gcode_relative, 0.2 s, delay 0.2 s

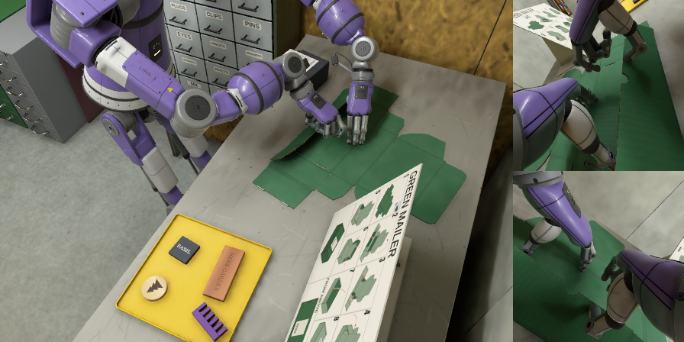R 508 102 47, 7 -1 -100, 99 -10 7, 31, tips 16 15 107, 16 79 109, 6 44 74, -10 40 66. L 559 192 15, 3 -2 -100, -35 94 -3, 96, tips 15 12 123, 21 -106 124, 4 -107 125, -13 -107 122. Base. Camera 799 -704 914, -35 53 -77, 87 50 -5

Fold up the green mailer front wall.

T1 G91 G1 X-26.3 Y-27.3 Z4.1 A0.0 B1.3 C1.5 S48.9
T1 M100 (thumb) -0.1 2.7 0.6
T2 G91 G1 X0.0 Y0.0 Z0.0 A0.0 B0.0 C0.0 S87.9
T2 M100 (thumb) -1.2 1.3 -0.3
